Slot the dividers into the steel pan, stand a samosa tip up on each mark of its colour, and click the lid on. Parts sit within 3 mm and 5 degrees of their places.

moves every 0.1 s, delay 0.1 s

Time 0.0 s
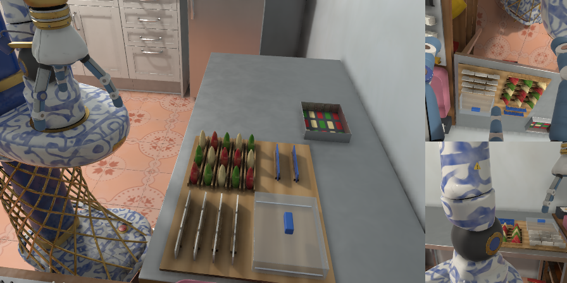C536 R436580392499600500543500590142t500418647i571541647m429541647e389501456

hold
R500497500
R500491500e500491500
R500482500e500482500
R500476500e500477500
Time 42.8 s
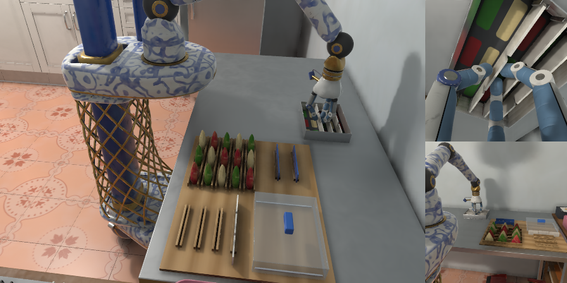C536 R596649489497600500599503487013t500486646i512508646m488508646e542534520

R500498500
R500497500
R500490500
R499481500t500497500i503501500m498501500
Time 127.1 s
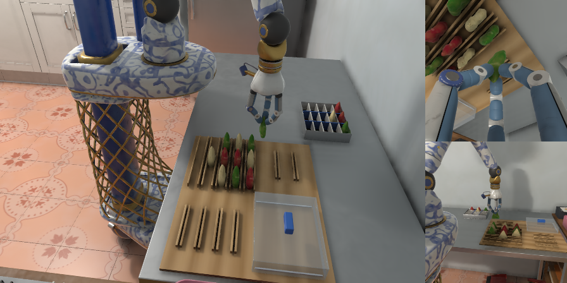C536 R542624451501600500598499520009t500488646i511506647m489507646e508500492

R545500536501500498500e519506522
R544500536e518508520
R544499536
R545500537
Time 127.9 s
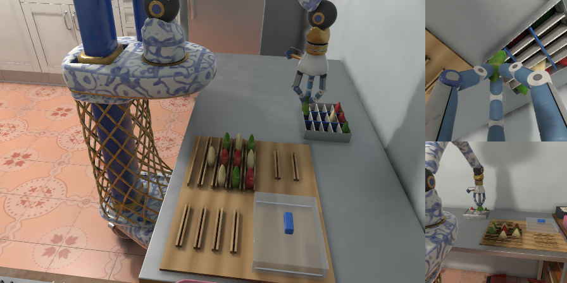C536 R581624482503600502598497520009t500488646i511506647m489507646e524508509

R545500536
R543500536
R540500533
R529505524501500498500
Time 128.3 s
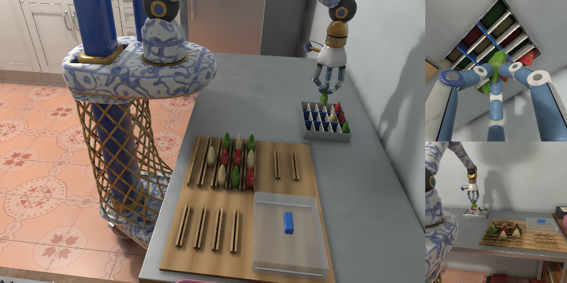C536 R599624497503600502598496520009t500488646i511506647m489507646e532517516

R516509513
R506507505
hold
hold
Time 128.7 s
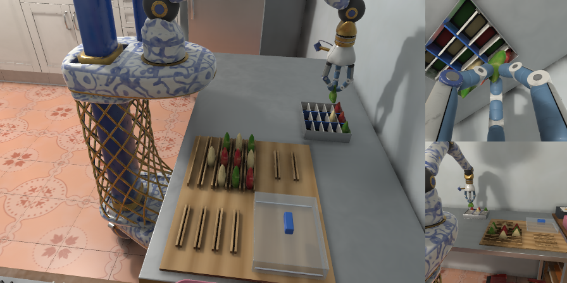C536 R608627503505600502598495520009t500488646i511506647m489507646e537523519

hold
hold
hold
R499507500501500499500
R499516500
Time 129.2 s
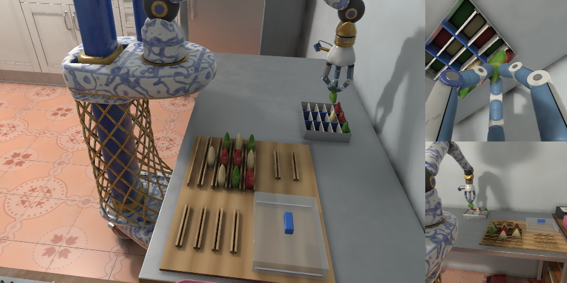C536 R608627504505600503598494520009t500488646i511506647m489507646e537523519

R499526499501500499500
R500531499501500499500
R500528500
R500520500
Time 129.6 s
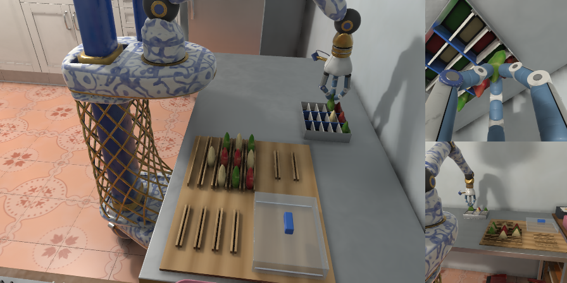C536 R608637504506600504598493520009t500488646i511506647m489507646e539527517

R500512500
R500506500t500503499i498498499m502497499
R500503500t500501500i499499500m501499500
Rt500499500i501500500m499500500
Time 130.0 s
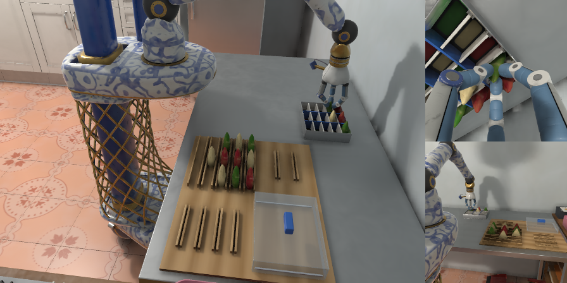C536 R608643504507600504598493520009t500488646i511506647m489507646e541531517

Rt500499500i501501500m499501500
Rt500498500i502501500m498501500
Rt500498500i502501500m498501500
Ri502501500
hold
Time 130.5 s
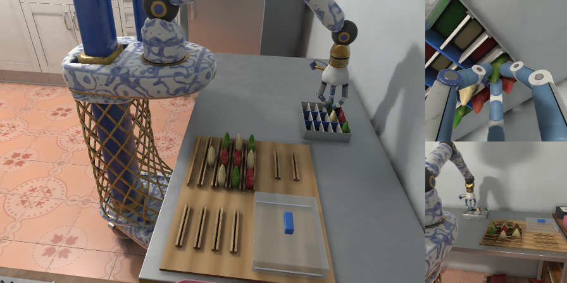C536 R608643504507600504598492520014t500485647i512507647m487508647e541531517

Rm501500500
Ri501500500m501500500
R500499500t500499500m499500500
Rm499500500
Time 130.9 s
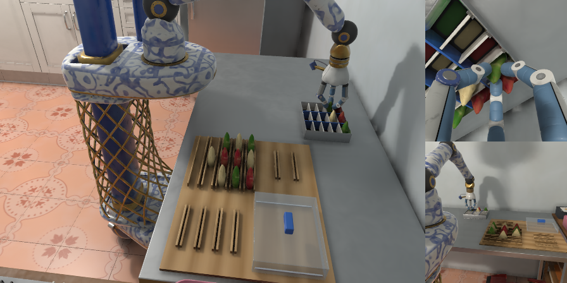C536 R608643504507600504598492520015t500484647i514508647m487508646e541531517

hold
R500499500
R500492500
R498483499
R492473495
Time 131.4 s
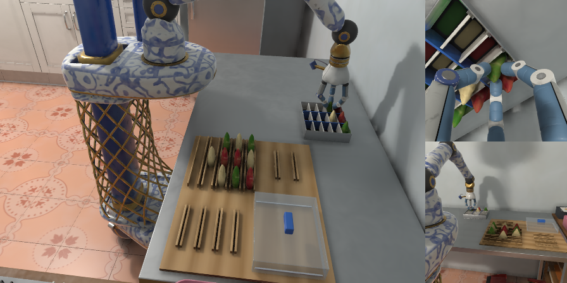C536 R608642504507600504598492520017t500483647i514508647m486508647e540530517

R485468490t500498500i502501500m499501500
R471477481500500501500
R459491473e482474491
R454499469499500502500e483477489
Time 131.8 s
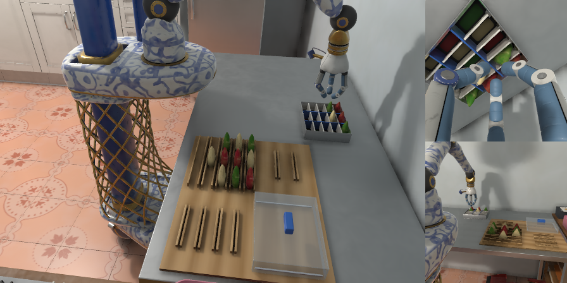C536 R601631500507600504598492520019t500482647i515509647m485509647e534520515

R454500470m499500500e483480485
R454500470e482481483
R453500469499500502500
R453500469
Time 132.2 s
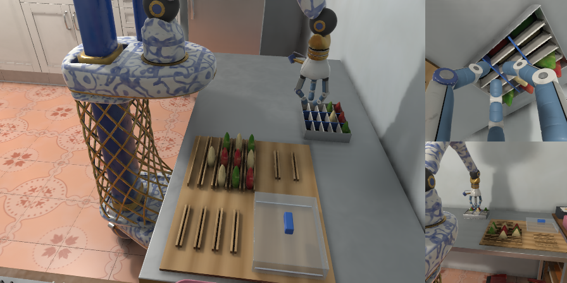C536 R582631487506600504598494520020t500482647i516509647m484509647e526510509

R453500470
R453500470499499502500
R453500469
R454500469
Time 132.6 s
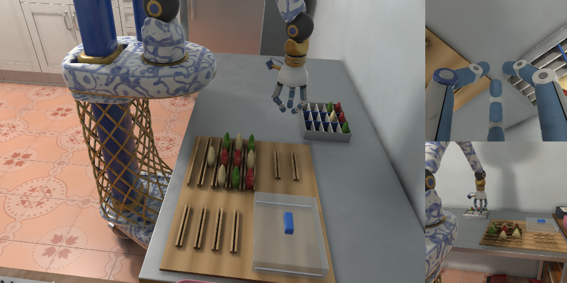C536 R562631474504600503598495521020t500482647i516509647m484509647e518504501

R454500469
R453500470499500502500
R453500470
R453500470499500502500
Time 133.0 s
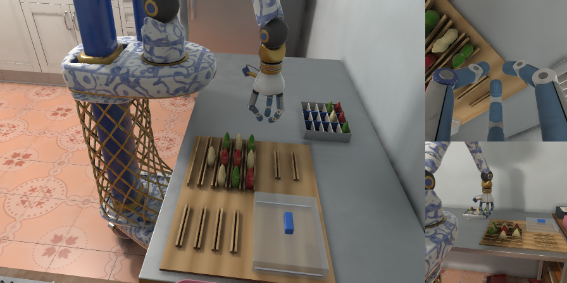C536 R542631461503600502598496521020t500482647i516509647m484509647e509500493

R453500469
R454500470499500502500
R454500470
R455500471
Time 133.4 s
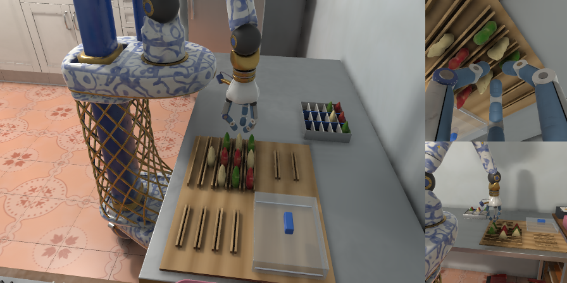C536 R522631449502600501598498521020t500482647i516509647m484509647e500499485

R458501473499500501500
R470505481
R484509490
R494508496
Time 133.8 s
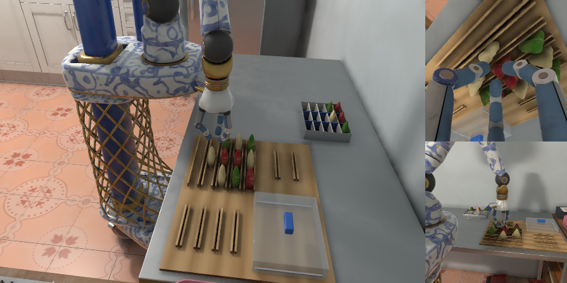C536 R505632438501600500598499521020t500482647i516509647m484509647e492499477

hold
hold
hold
R501504499
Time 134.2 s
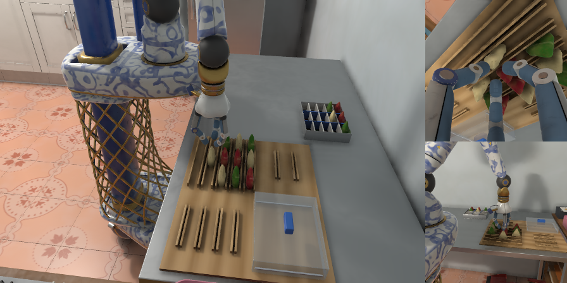C536 R504634437500600500598500521020t500482647i516509647m484509647e492500475

R501509499499501501500
R500513499
R500513500
R500511500
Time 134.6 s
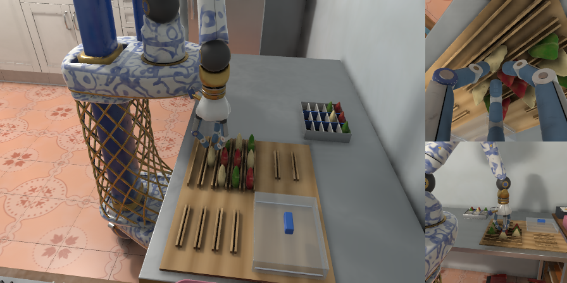C536 R504637437499600499598501521020t500482647i516509647m484509647e494502474

R500509500t500503500i497499500m503499500
R500506500t500505500i495497500m504498500
R500504500t500505500m504498500
R500502500t500505500i495497500m504497500
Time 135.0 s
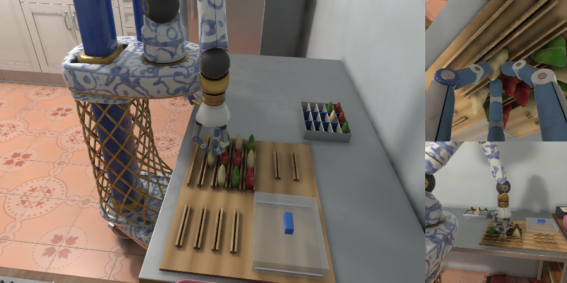C536 R504641437499600499598501521017t500484647i514508647m486508647e495505471

Rt500501500i499500500m505497500
Rt500501499i498499499m501500499
Rt500505498i494497497m505498497
Ri494496497m504498497
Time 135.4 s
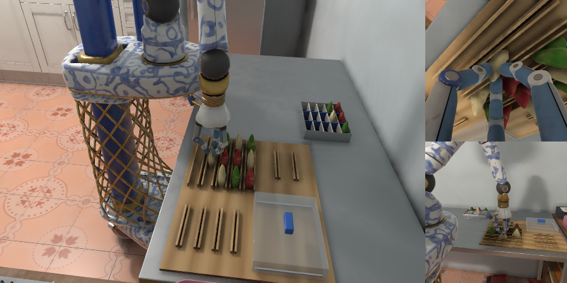C536 R504642437500600499598501521011t500486647i512507647m488507647e495505471

Ri495497497
Rt500504498m503497498
hold
R500499500
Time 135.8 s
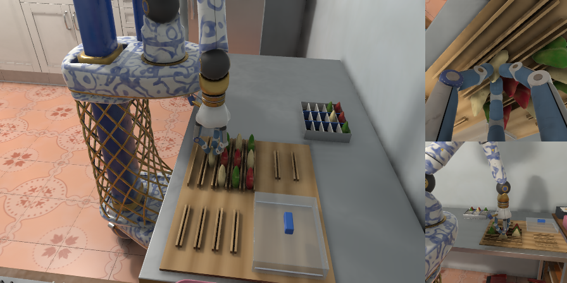C536 R504642437500600499598501521010t500487647i511507646m489507646e495505471

R500492500
R500483500e500490513
R502470501
R506460502
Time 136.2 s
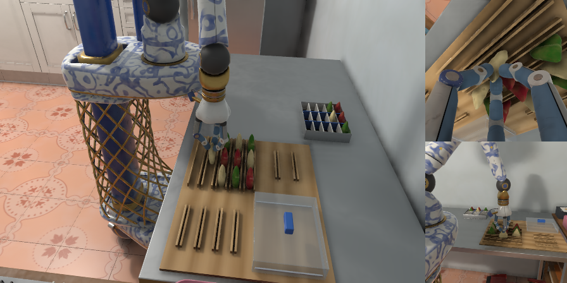C536 R504637437500600499598501521009t500487647i510507646m489506646e495503473

R520465507i497496498
R536478513501500500500
R548490517501500499500
R551497519i496497498
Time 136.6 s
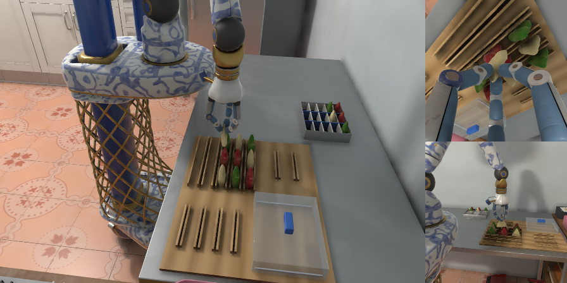C536 R515625441500600500598500521009t500487647i511506646m489506646e495496484

R552500520501500499500
R553500519
R553500519
R552500519500500498500
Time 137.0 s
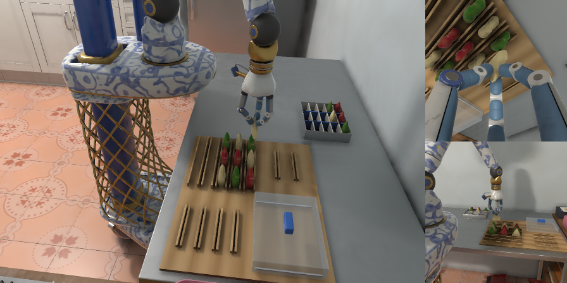C536 R537624449500600500598500520009t500487647i511506646m489506646e504498490

R552500520
R552500519501500498500
R552500519
R551500519
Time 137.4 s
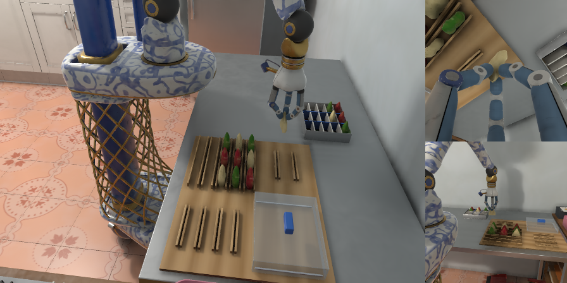C536 R559625457502600501598498520009t500487647i511506646m489506646e514503494

R551499519500500498500
R552499519
R552500519
R552500519501500498500e524525511
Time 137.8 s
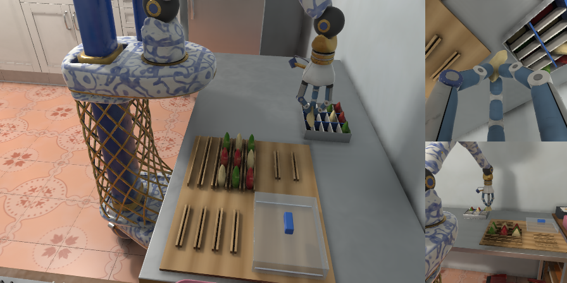C536 R581624464503600501598497520009t500487647i511506646m489506646e524510498

R550500519
R546500518
R533505512
R518509506
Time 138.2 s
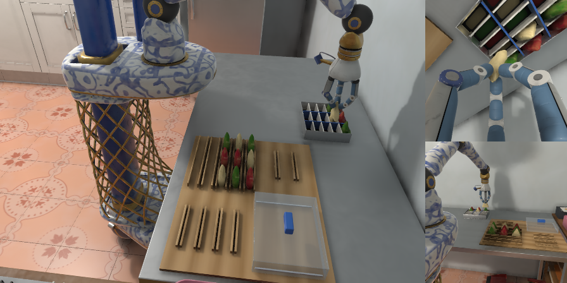C536 R601625472504600502598496520009t500487647i511506646m489506646e533522502

R507507502
Rt500505498i497497499
hold
R499499499500500499500
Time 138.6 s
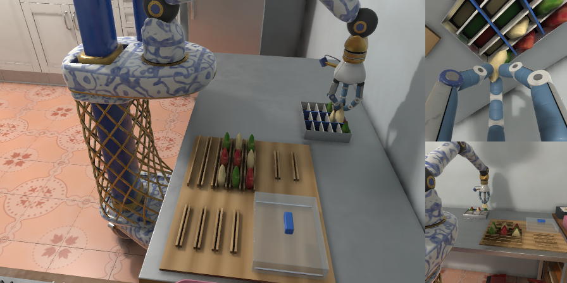C536 R604627473504600502598496520009t500487647i511506647m489506646e536526502

hold
hold
R500507500501502501500
R500516500503503501500
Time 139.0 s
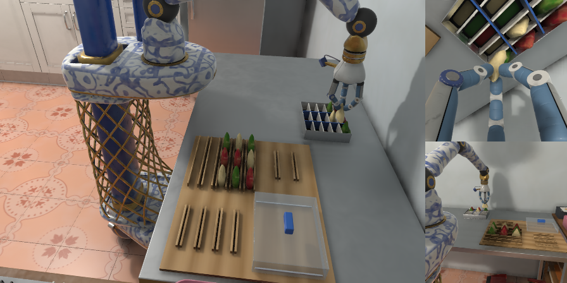C536 R604627473505600502598495520009t500487647i511506647m489506646e536526502

R500526500503502501500
R499530500502502501500
R500527501
R500520500
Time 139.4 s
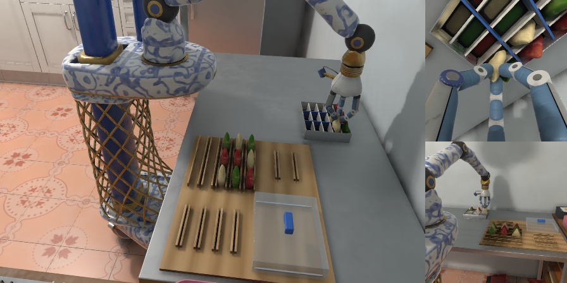C536 R604638473503600505599496516009t500487647i511506647m489506646e539532500

R500512500
R500506500t500503498i497497498m502497499
R500502500t500501500i499499500m501499500
Rt500499500i501500500m499500500
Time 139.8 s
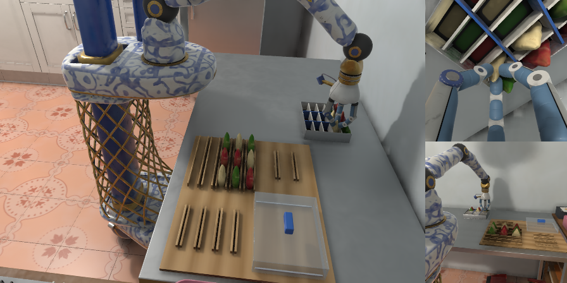C536 R604643473503600505599496516009t500487647i511506647m489506646e540536499

Rt500499500i501501500m499501500
Rt500498500i502501500m498501500
Ri502501500m498501500
hold
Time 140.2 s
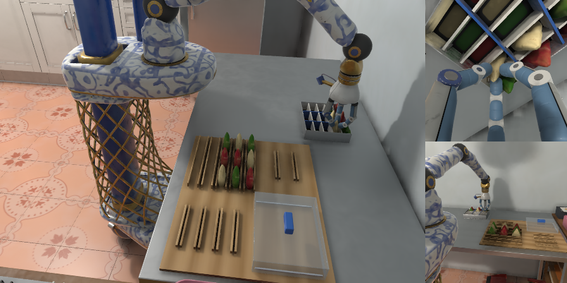C536 R604643473503600505599496516013t500485647i512507647m488507646e540536499

Ri502501500m499500500
hold
hold
R500492500
R499484499
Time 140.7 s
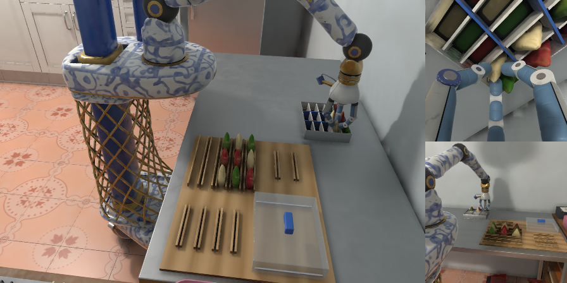C536 R604643473503600505599496516016t500484647i514508647m486507646e540536499

R492474496
R482469493t500498499i501501499m498501500
R468478487499499501500t500497499m498502500
R456491481
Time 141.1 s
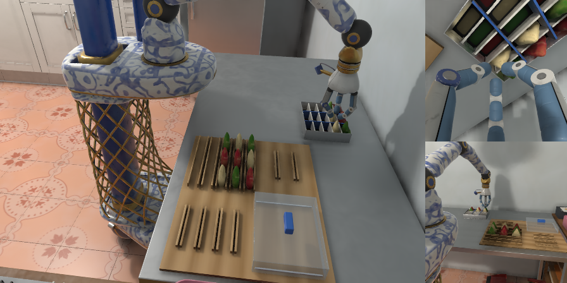C536 R599632471504600505599496516017t500484647i514509647m486508646e536528499

R450499479499499501500t500499500i501500500
R449500479
R450500479499499501500
R450500479
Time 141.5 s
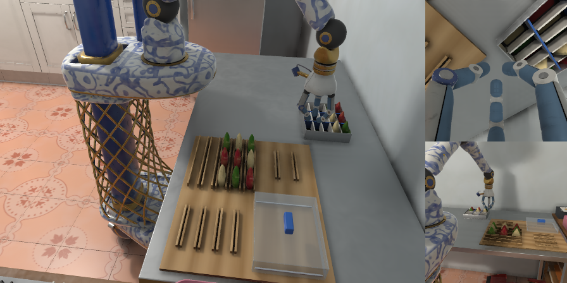C536 R578631462503600503598496517020t500482646i515509646m485509646e527516496

R449500479499499502500
R449500479
R449500479
R450500479499499501500e481488490
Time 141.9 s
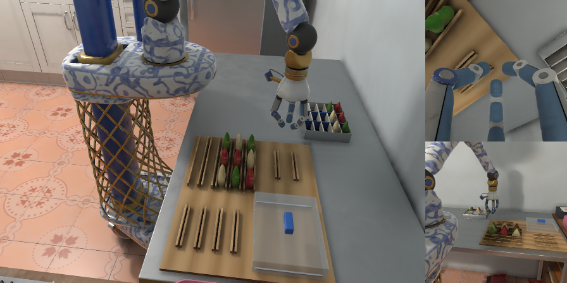C536 R557631454502600502598497519020t500482646i515509646m484509646e518508490

R450499479499499502500
R450500479499499502500
R449500479
R449500479499500501500
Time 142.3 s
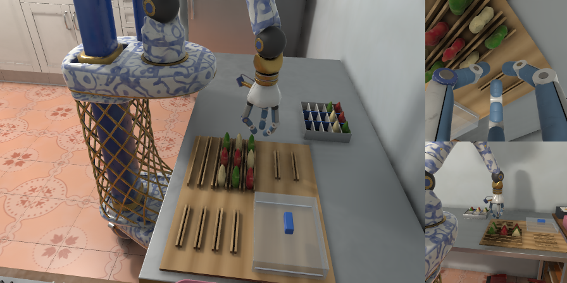C536 R535631445501600501598499520020t500482646i515509646m484509646e509504485

R451500480499500501500
R455501481499499501500
R468505487
R483509493499500501500
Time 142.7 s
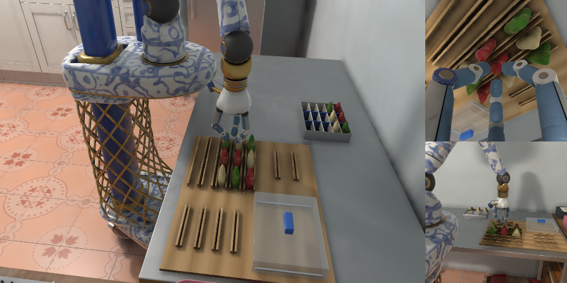C536 R516632437501600500598499521020t500482646i515509646m484509646e499501479

R495508498
hold
R500500500
hold
R500500500
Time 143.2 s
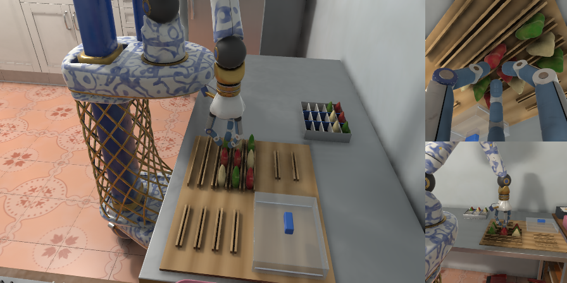C536 R513634436500600499598500521020t500482646i515509646m484509646e498502477

R500504500
R500509500
R500512500
R500512500
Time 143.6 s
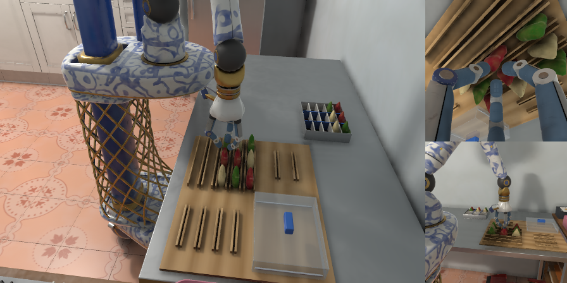C536 R513637436500600500598500521020t500482646i515509646m484509646e498503475

R500510500
R500509500t500502500i498499500m502498500
R500507499t500504500i496498500m504497500
R500505500t500504500
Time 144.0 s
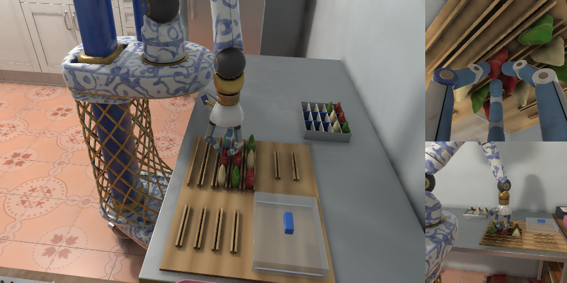C536 R513641436500600500598500521018t500483646i515508646m485509647e499506473

R500502500t500504500i496498500m504498500
Rt500504500i496498500m504498500
Rt500501500i499500500m501500500
Rt500503498i496497497m505497497
hold
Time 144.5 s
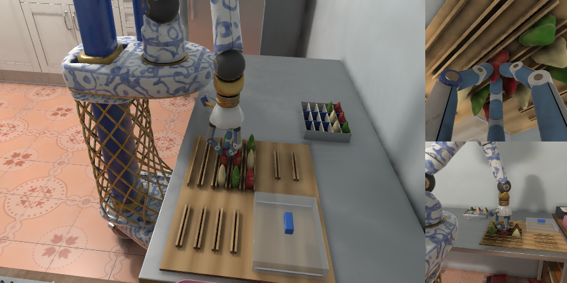C536 R513642436500600499598500521011t500486647i512507647m488507647e500507472

Rt500505498i494496497m506496497
Ri495497498m505497498
hold
R500499500i496497498
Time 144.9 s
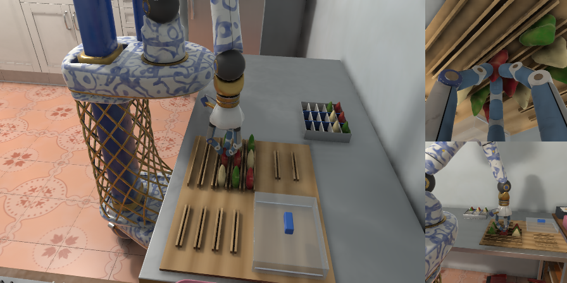C536 R513642436500600499598500521009t500487647i511506646m490506646e500507472

R500492500
R500482501
R501467502
R506458505
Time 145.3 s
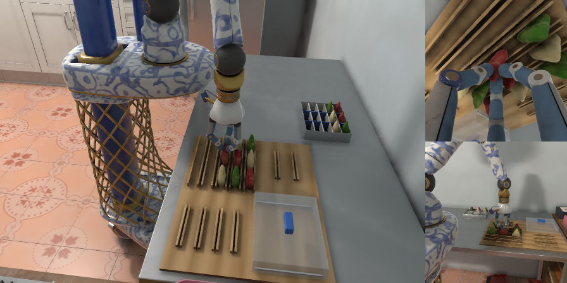C536 R513637436500600499598500521009t500487647i511506646m490506646e499505474

R519466515501500500500
R533480526m504496498
R543492533501500499500
R545497536
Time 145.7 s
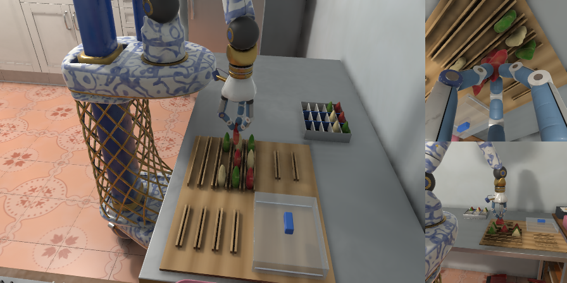C536 R523624443500600500598500521009t500487647i511506646m490506647e498497485

R545499536501500499500
R545500536501500499500
R546500536
R545500536501500499500e520506521
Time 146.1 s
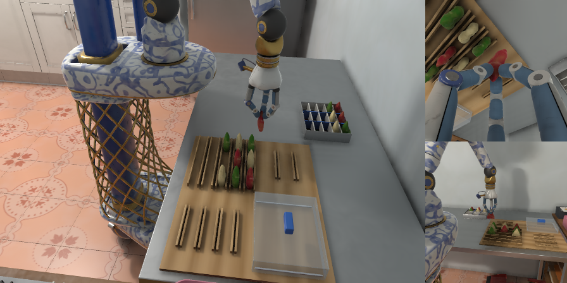C536 R542624458501600500598499520009t500487647i511506646m490506647e505497494

R545500536501500499500i497497499m503497498
R545500536501500498500
R545500536
R545500536
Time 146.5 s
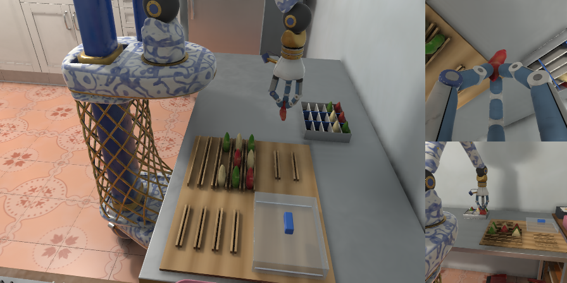C536 R561624474502600501598498520009t500487647i511506647m490506647e514500502

R545500536500500499500
R545499536501500498500
R544499535
R544500535i497497498m503496498
